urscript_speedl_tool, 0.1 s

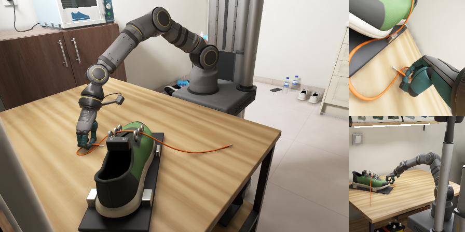R -267 394 535, -8 99 -7, -17 -9 -98, 0, tips 15 31 89, 16 43 90, 5 36 60. Base. Camera 1193, -2 48 87, 100 4 0

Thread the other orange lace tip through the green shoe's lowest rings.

speedl(in_tool([0.000, 0.000, 0.000, 0.00, 0.00, 0.00]), a=5)
rq_move(255)
set_thumb([0.000, 0.000, 0.000])
set_index([0.000, 0.000, 0.000])
set_middle([-0.001, 0.000, -0.011])
set_base([0.000, 0.000, 0.00])
